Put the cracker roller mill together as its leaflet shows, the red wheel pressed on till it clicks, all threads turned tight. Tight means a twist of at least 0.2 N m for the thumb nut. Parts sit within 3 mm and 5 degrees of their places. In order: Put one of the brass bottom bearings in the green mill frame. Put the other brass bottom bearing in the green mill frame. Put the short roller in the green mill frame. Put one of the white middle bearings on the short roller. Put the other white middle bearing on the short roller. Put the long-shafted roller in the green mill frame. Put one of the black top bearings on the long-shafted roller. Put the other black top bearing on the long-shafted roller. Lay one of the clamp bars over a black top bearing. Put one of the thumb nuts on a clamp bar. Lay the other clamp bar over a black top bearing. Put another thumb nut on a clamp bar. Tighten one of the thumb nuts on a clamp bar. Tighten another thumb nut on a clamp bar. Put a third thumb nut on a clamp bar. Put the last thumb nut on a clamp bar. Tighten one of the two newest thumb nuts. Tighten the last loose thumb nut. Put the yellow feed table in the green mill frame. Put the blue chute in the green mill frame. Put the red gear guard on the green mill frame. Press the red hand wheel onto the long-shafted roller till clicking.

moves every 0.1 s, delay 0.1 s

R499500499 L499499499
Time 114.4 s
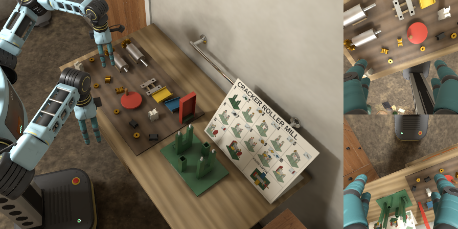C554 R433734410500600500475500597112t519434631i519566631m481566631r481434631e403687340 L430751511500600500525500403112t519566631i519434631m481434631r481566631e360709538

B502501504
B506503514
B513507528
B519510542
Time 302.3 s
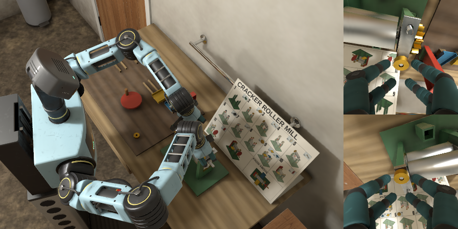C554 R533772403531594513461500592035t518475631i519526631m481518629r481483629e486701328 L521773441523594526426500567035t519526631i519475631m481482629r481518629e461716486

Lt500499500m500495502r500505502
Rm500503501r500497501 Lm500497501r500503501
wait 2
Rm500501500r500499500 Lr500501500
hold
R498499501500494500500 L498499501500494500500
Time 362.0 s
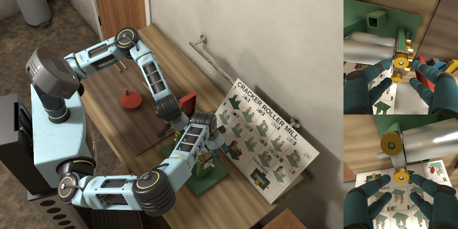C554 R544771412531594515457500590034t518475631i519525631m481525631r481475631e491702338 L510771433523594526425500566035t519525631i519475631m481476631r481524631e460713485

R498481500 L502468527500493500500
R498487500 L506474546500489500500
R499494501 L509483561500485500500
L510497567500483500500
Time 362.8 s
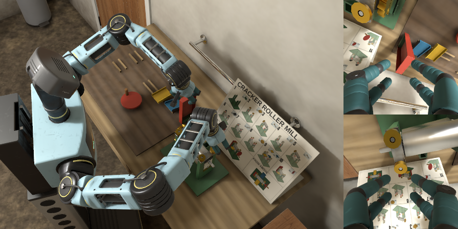C554 R544766412531594515457500590034t518475631i519525631m481525631r481475631e490701337 L514764465514594530410500543034t519525631i519475631m481475631r481525631e452711501

hold
hold
hold
B500501500
B499508500
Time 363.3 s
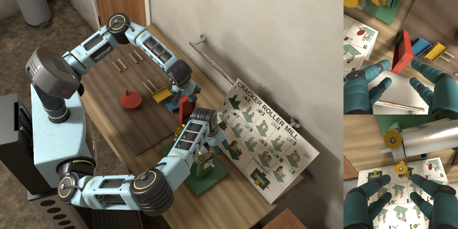C554 R544766412531594515457500590034t518475631i519525631m481525631r481475631e490701337 L515766468514594531409500541034t519525631i519475631m481475631r481525631e451712503

L499500500 B499520500
B498534501
B497546501
B496554501
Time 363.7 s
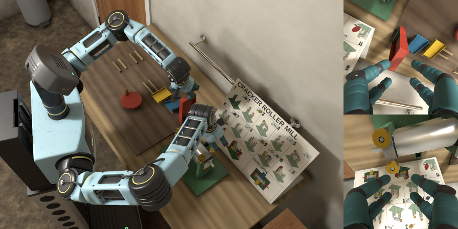C554 R541766418531594515456499590034t518475631i519525631m481525631r481475631e487701345 L512766475513594532409499541034t519525631i519475631m481475631r481525631e448712511

B496558501
B495557501
B496552501
B497544501
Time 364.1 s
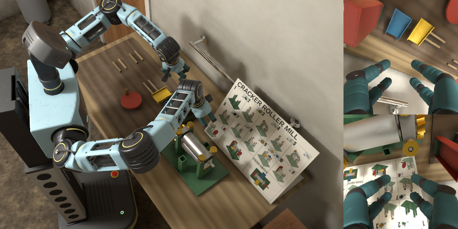C554 R532766443531594515456500590034t518475631i519525631m481525631r481475631e478701368 L503766500514594531408500540034t519525631i519475631m481475631r481525631e439712534

B498532501
B499518501
hold
hold
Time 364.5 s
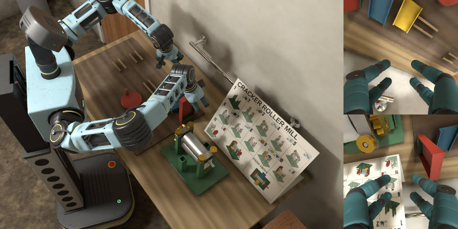C554 R527766458531594514456501590034t518475631i519525631m481525631r481475631e474701382 L497766514514594531408500540034t519525631i519475631m481475631r481525631e434712547

hold
hold
hold
hold
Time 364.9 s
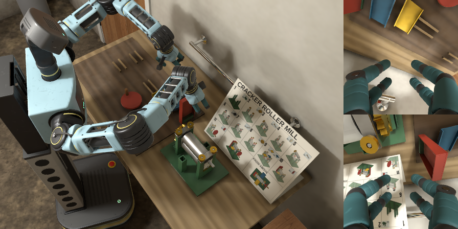C554 R527766456531594515456500590034t518475631i519525631m481525631r481475631e474701382 L498766512513594531408500540034t519525631i519475631m481475631r481525631e434712547

hold
hold
R492496507499499501500t500495501i500505500m500505500r500495500 L497499511500497500500
R483493518498498503500t500484501i500516500m500516500r500484500 L495499525500494500500
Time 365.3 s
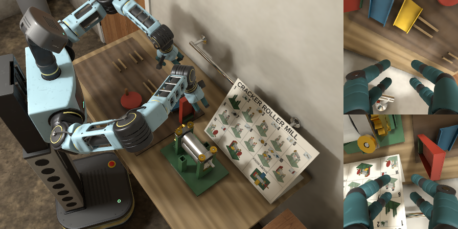C554 R527766457531594515456500590034t518475631i519525631m481525631r481475631e474701382 L498766513513594531408500540034t519525631i519475631m481475631r481525631e433712547

R470492533496496506500i500515500 L492500545500489500500
R461494544495495508500 L489500559500486500500
R455501551494494510500 L488500566500484500500
R451509554493493511500 L489499564500484500500
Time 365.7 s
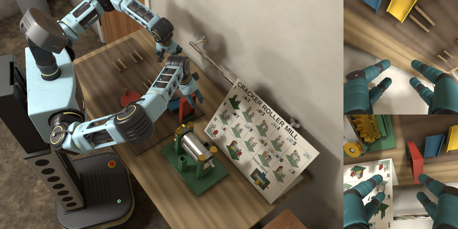C554 R518764466525596512452501588063t518460632i519539631m481539631r481461631e474699390 L495766526510594532404500529034t519525631i519475631m481475631r481525631e428713554

R452521553494493511500 L491499553500486500500
R454532549495494511500 L493499539501489500500
R460545542496495509500 L495499521
R467554535497495508500
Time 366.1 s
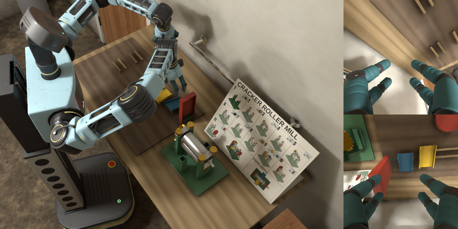C554 R500770485511599504445502584065t518459632i519541631m481540631r481459631e474702409 L491766547504594533401500512034t519525631i519475631m481475631r481525631e420715562

R473559528498496506500 L499499500
R478557522499497505500
R483547516500498503500
R488535511500498502500
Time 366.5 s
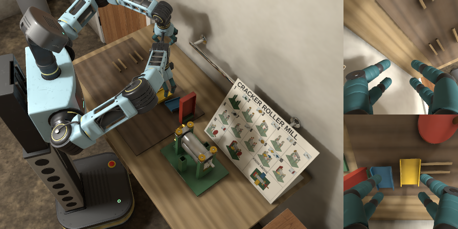C554 R489790496502600500441501581065t518459632i519541631m481541631r481459631e475713424 L491766549503594534400500510034t519525631i519475631m481475631r481525631e419716563

R494520505
hold
hold
hold
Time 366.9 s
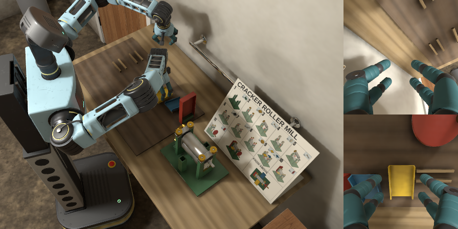C554 R486800499500600499439501580065t518459632i519541631m481541631r481459631e474719428 L491766549503594534401500510034t519525631i519475631m481475631r481525631e419716563

hold
L499499499
hold
R500499498 L499498498
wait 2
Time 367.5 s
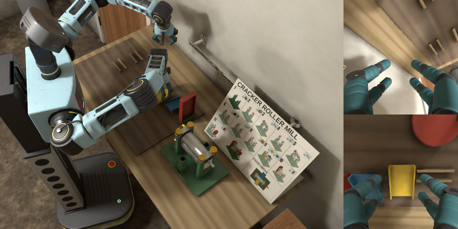C554 R486800499500600500439500580065t518459632i519541631m481541631r481459631e474719428 L491766549503594534401500510034t519525631i519475631m481475631r481525631e419716563

hold
hold
R499510500
R498519502
R498523501
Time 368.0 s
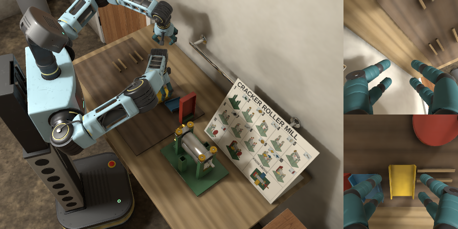C554 R486800499500600500439500580065t518459632i519541631m481541631r481459631e475719428 L491766549503594534401500510034t519525631i519475631m481475631r481525631e419715563

R498519500
R499511499
hold
R499500499501501500500
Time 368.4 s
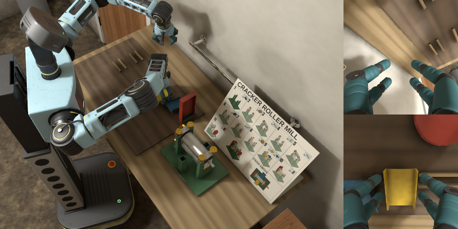C554 R486808500500600500439500580065t518459632i519541631m481541631r481459631e474723430 L491766549503594534401500510034t519525631i519475631m481475631r481525631e419715563

hold
hold
Rt500504500i500495500m500495500r500505500
hold
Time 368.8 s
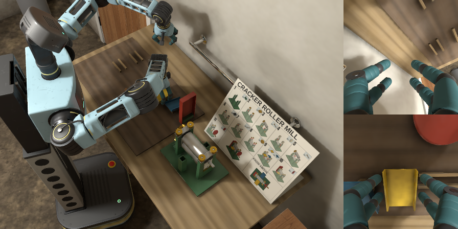C554 R486808500500600500440500580065t518459632i519541631m481540631r481459631e475723430 L491766549503594534401500510034t519525631i519475631m481475631r481525631e419715563

Rt500504500i500495500m500495500
R500500498t500504500i500495500m500495500r500505500
Rt500504499i500494499m500494499r500506499
Rt500515497i500477495m500477495r500523495
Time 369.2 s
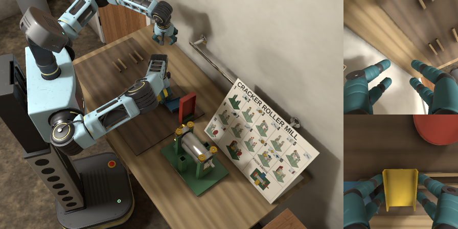C554 R486808500500600500440500580054t518465632i519535631m481535631r481465631e475723430 L491766549503594534401500510034t519525631i519475631m481475631r481525631e419715563

Rt500527492i500461486m500460486r500539486
R499499499t500528491i500458483m500457483r500542483
R499497499t500523494i500465488m500464488r500535488
R499488499t500517496i500472492m500472492r500528492
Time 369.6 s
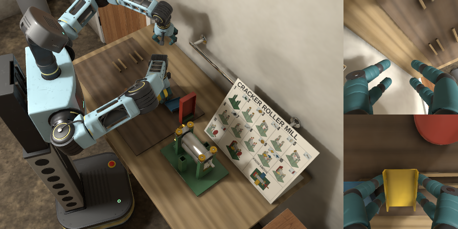C554 R486808500500600500440500580049t518467630i519533631m481533631r481467631e475723430 L491766549503594534401500510034t519525631i519475631m481475631r481525631e419715563

R499477499t500513498i500478495m500477495r500522495
R499470499t500510498i500482496m500481496r500518496
R499470499t500509499i500484497m500483497r500516497
R499480498i500485497m500484497r500515497
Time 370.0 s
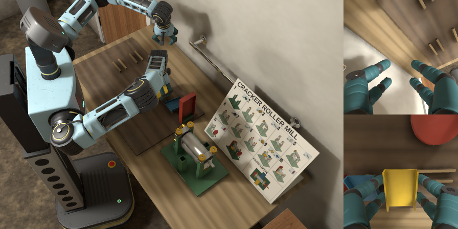C554 R486800500500600500440500580050t518467630i519533631m481533631r481467631e474720428 L491766549503594534401500510034t519525631i519475631m481475631r481525631e419715563

Ri500484497m500483497r500516497
Rt501511498i500482496m500482496r500518496
Rm500481496r500519496
R499499499
R499497498
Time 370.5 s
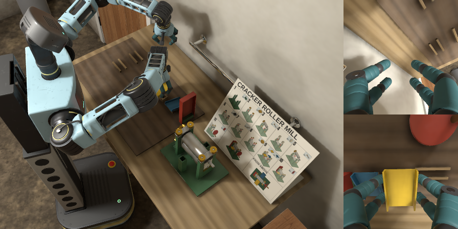C554 R486797500500600500440500580050t519466631i519533631m481533631r481467631e474717427 L491766549503594534401500510034t519525631i519475631m481475631r481525631e419715563

R501490491
R503481481e502484484
R506468468
R508458457
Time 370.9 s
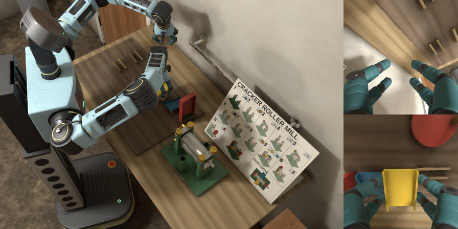C554 R487794497500600500440500580050t519467631i519533631m481533631r481467631e475715425 L491766549503594534401500510034t519525631i519475631m481475631r481525631e419715563

R510450448
R511448442
R511451437
R512456433500499500500
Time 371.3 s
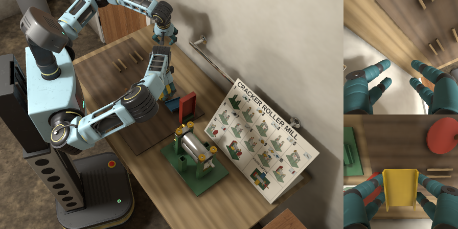C554 R491778481501600501440499580050t519467631i519533631m481533631r481467631e476704407 L491766549503594534401500510034t519525631i519475631m481475631r481525631e419716563

R513464428
R514471425
R515476423499500501500m500482496r500518496
R515480422
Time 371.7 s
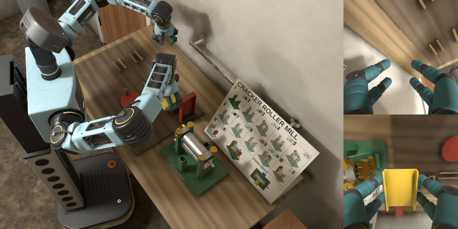C554 R496764456501600503439499580050t519467631i519533631m481533631r481467631e473699382 L491766549503594534401500510034t519525631i519475631m481475631r481525631e419716563

R515486422e478513444
R514494423499500500500e477517449
R513507431e479521456
R511520440499500500500e483527464
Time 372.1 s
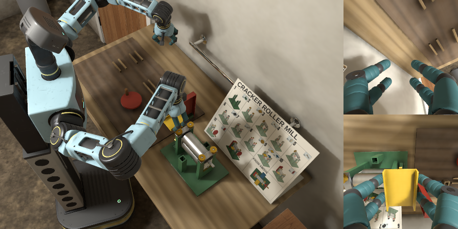C554 R503759428501600503439498580050t519467631i519533631m481533631r481467631e465704360 L491766549503594534401500510034t519525631i519475631m481475631r481525631e419715563

R508536453e490533472
R506546464e494533479
R503545477e498528487
R501537487e500521493
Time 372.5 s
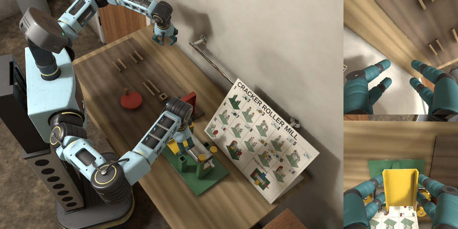C554 R507770410500600503439498579050t519467631i519533631m481533631r481467631e460715348 L491766548503594534401500510034t519525631i519475631m481475631r481525631e419715563

R499522495
hold
hold
hold
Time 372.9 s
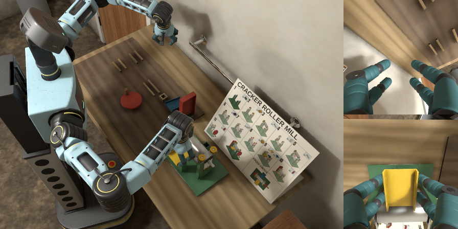C554 R508780407500600502439498580050t519467631i519533631m481533631r481467631e460721345 L491766548503594534401500510034t519525631i519475631m481475631r481525631e419716563

hold
hold
R499499501
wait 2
R499499501
hold
Rt499510499i501482496m501482496r501518496
Ri501482496m501482496r501518496
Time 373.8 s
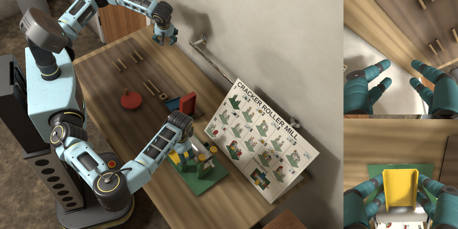C554 R508780407500600502439498580050t519467631i519533631m481533631r481467631e460721346 L491766549503594534401500510034t519525631i519475631m481475631r481525631e419716563

R499502501i501482496m501482496r501518496
R501508503500499499500i501482496m501481496r501518496
R501512503i501482496m501481496r501518496
R501511502i501482496m501481496r501518496
